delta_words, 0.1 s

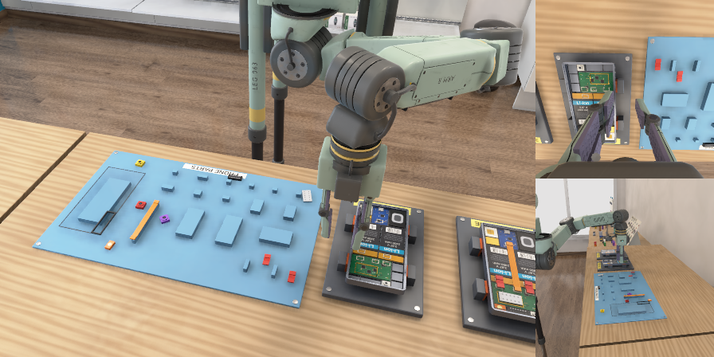R 112 503 463, 0 100 0, -97 0 25, 34. Camera 1433, 0 66 75, 100 0 0

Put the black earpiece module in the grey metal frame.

R left 41 away 47 tipaway 1 ccw 1 open 2
